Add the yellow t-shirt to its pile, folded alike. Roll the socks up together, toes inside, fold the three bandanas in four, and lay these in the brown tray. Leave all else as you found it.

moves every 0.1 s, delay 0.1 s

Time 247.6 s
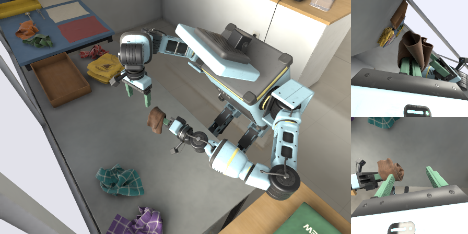C550 R461669411500600500421500561084e469644481 L479686407421500561473410465004e588686333

hold
hold
hold
hold
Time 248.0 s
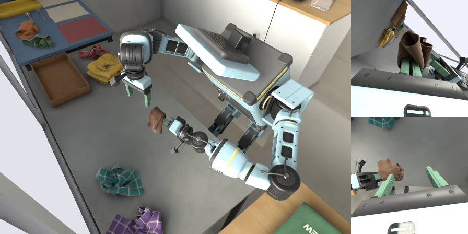C550 R461669411500600500421500561084e469644481 L479686407421500561473410465004e588686333

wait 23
R501500500500499500520
R502500500500497500500
R503500500500494500500
R505499500500491500500e501497501
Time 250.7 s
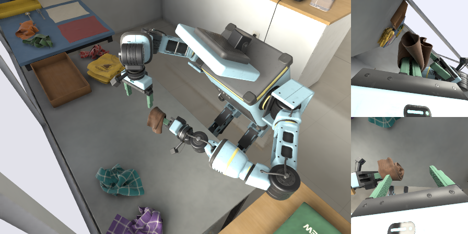C550 R462669411500600500419500558104e469644481 L479686407421500561473410465004e588686333

R507499500500489499500
R508499500500487499500
R508500499500485500500
R508500499500484500500
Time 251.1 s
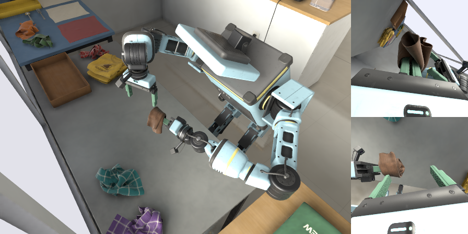C550 R465669411500600500410500543104e469644481 L479686407421500561473410465004e588686333

R508500499500485500500e502495501
R508500499501485500500e504492503
R508499499500485500500e503493501
R508500499500485499500
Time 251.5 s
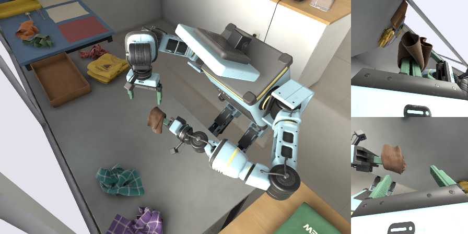C550 R468669410500600500402500520104e470642482 L479686407421500561473410465004e588686333

R506500499500485499500
R506500498500484500500
R506500498500485500500
R506500497501485500500
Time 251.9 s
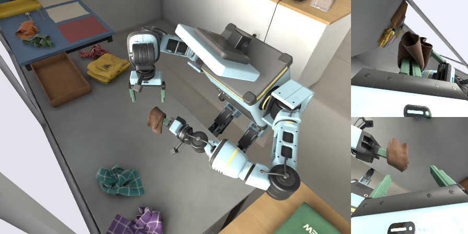C550 R471669410500600500400500497104e470642481 L479686407421500561473410465004e588686333

R505500497501485500500
R504500497500485500500
R504500497500485500500
R504501496500485499500
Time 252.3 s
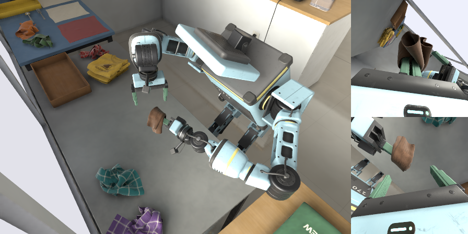C550 R473668408500600500403500475104e470643479 L479686407421500561473410465004e588686333

R504502495500485499500e502499497
R503503496500485500500e503495499
R504503497500485500500e503494500
R504504497500484500500e502497499
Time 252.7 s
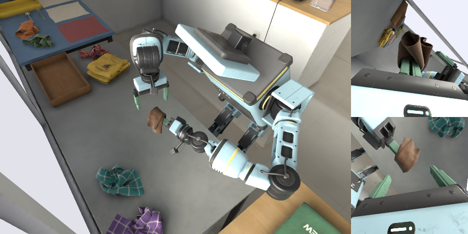C550 R475669407500600500412500453104e471643478 L479686407421500561473410465004e588686333

R503505496500484500500
R503506496501485500500
R503506497501486500500
R503505497500486500500
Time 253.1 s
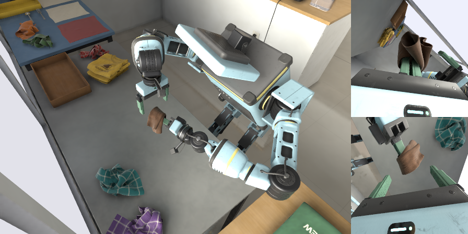C550 R477672405500600500425500434104e472643477 L479686407421500561473410465004e588686333

R503505497500487500500
R502504498500490500500
R501503499500494500500
R501502499500496500500
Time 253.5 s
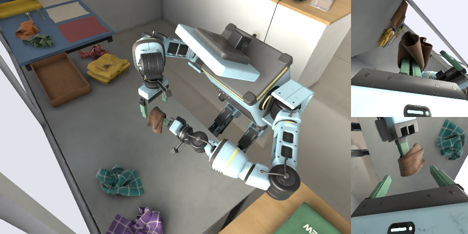C550 R478674404500600500437500422104e471645476 L479686407421500561473410465004e588686333

hold
hold
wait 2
R500501500
R500503500
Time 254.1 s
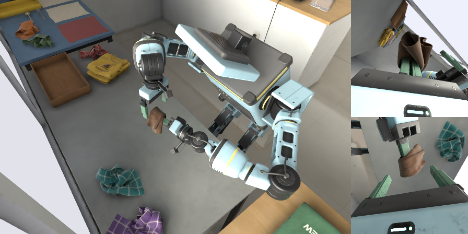C550 R478674404500600500439500421104e471645476 L479686407421500561473410465004e588686333

R500507500
R500510500
R500514500e496505503
R500516499e496505503
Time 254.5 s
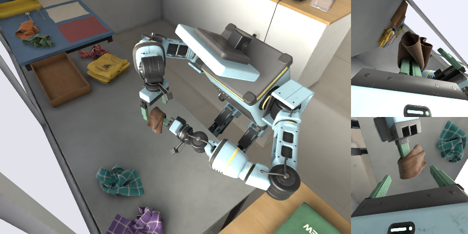C550 R478677404500600500439500421104e470647476 L479686407421500561473410465004e588686333

R500517499e496506502
R500517500
R500517500
R500517500
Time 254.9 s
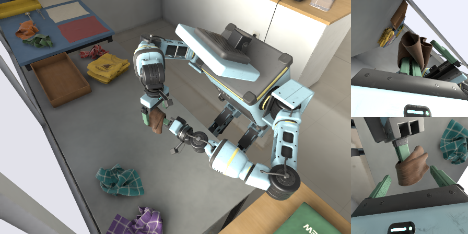C550 R478685404500600500439500421104e468650477 L479686407421500561473410465004e588686333

R500514499
R500511500
R500507500
R500505500
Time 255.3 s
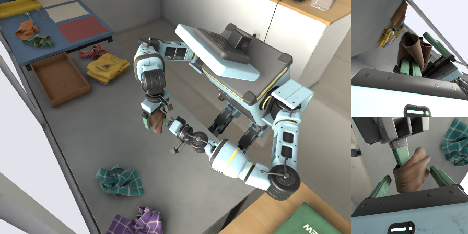C550 R478691404500600500439500421104e467653477 L479686407421500561473410465004e588686333

hold
hold
hold
R501500501499500500497
R502500502
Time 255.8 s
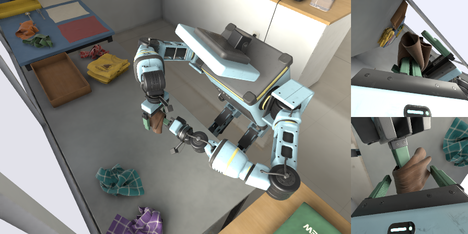C550 R478691404500600500439500421104e466654477 L479686407421500561473410465004e588686333

R502500502500500500497
R502500502
R503500503500500500497
R502500503
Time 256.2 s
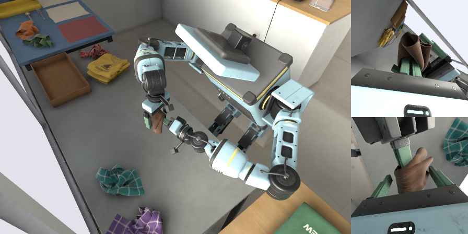C550 R479691404500600500439500421098e466654478 L479686407421500561473410465004e588686333

R502500503500500500497
hold
R501500501500500500497
hold
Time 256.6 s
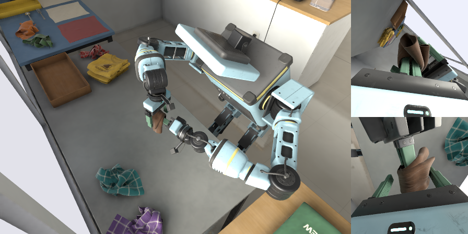C550 R480691405500600499439499421092e465654479 L479686407421500561473410465004e588686333

R500500501500500499497
hold
R500500500500500500497
hold
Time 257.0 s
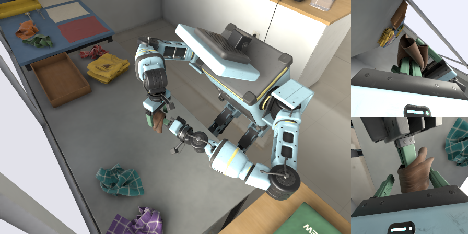C550 R480691406501600499439500421086e465654479 L479686407421500561473410465004e588686333

R500500500500500500497
hold
R500500500500500500497
hold
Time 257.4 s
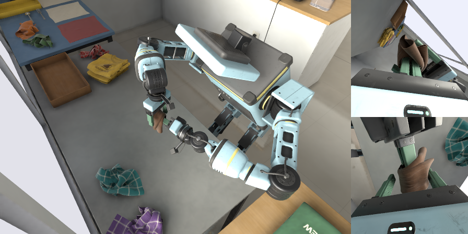C550 R480691406501600499439500421080e465654479 L479686407421500561473410465004e588686333

R500500500500500500497
hold
R500500500500500500497
hold
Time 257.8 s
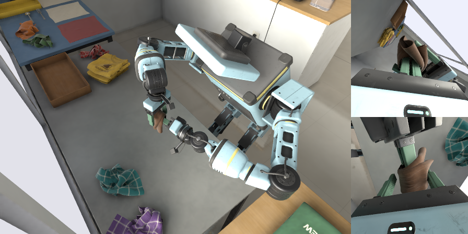C550 R480691406501600499439500421074e465654479 L479686407421500561473410465004e588686333

R500500500500500500497
hold
R500500500500500500497
hold
